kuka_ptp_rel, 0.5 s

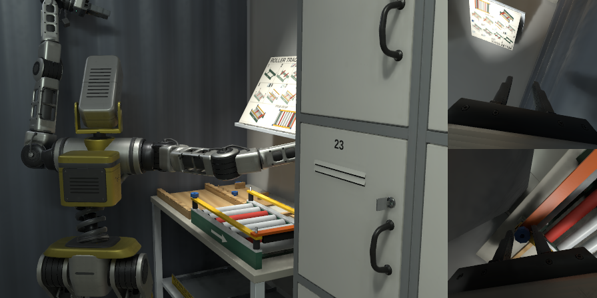R joints 88 135 -76 54 -103 102 101, -151 -730 118, -11 -1 -99, 7 100 -2, 38. L joints 168 -7 129 18 112 102 163, 312 44 757, 40 -87 -28, 88 45 -13, 41. Torso joints 356. Camera -1574 -544 551, 98 8 -16, 7 -100 -1

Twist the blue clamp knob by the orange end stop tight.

R: PTP_REL {A1 1.04, A2 -0.52, A3 1.96, A4 -4.69, A5 2.57, A6 0.43, A7 0.31}
